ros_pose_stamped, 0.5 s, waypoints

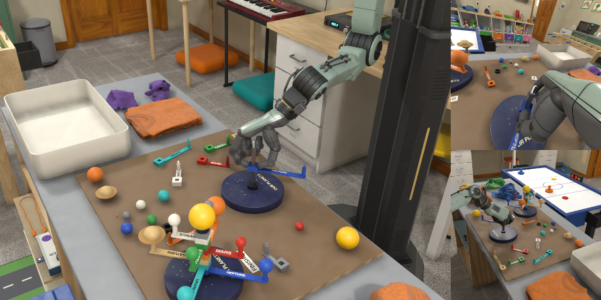R 466 287 855, 13 35 -93, 92 -39 -2, 10, tips 23 35 128, 24 75 131, 8 54 75, -14 52 67. Base. Camera 691 1274 1543, -13 -84 -53, -99 16 0
pose: {position: {x: 0.4656, y: 0.2871, z: 0.8553}, orientation: {x: -0.819, y: -0.542, z: -0.154, w: 0.112}}
gripper: {position: 0.0105}
thumb: {thumb_x: 0.0226, thumb_y: 0.0350, thumb_z: 0.1284}
index: {index_x: 0.0236, index_y: 0.0753, index_z: 0.1313}
middle: {middle_x: 0.0081, middle_y: 0.0538, middle_z: 0.0754}
ring: {ring_x: -0.0135, ring_y: 0.0520, ring_z: 0.0671}
base: {forward: 0.0000, left: 0.0000, turn_left: 0.000}

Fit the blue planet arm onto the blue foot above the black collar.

pose: {position: {x: 0.4656, y: 0.2873, z: 0.8055}, orientation: {x: -0.819, y: -0.542, z: -0.155, w: 0.112}}
gripper: {position: 0.0000}
thumb: {thumb_x: 0.0226, thumb_y: 0.0402, thumb_z: 0.1264}
index: {index_x: 0.0255, index_y: 0.0663, index_z: 0.1272}
middle: {middle_x: 0.0081, middle_y: 0.0538, middle_z: 0.0753}
ring: {ring_x: -0.0135, ring_y: 0.0521, ring_z: 0.0672}
